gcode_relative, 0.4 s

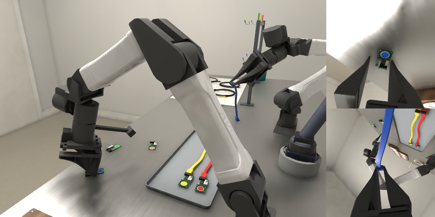R 235 -121 996, 50 80 -34, -73 18 -66, 13. L 481 321 814, 19 18 -97, -78 62 -3, 42. Camera 18 665 1193, 51 -78 -35, -84 -54 -2

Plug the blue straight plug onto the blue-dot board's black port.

T1 G91 G1 X0.0 Y0.0 Z0.0 A0.0 B0.0 C0.0 S2.8
T2 G91 G1 X-10.8 Y0.1 Z0.4 A9.6 B-5.7 C-0.1 S41.5
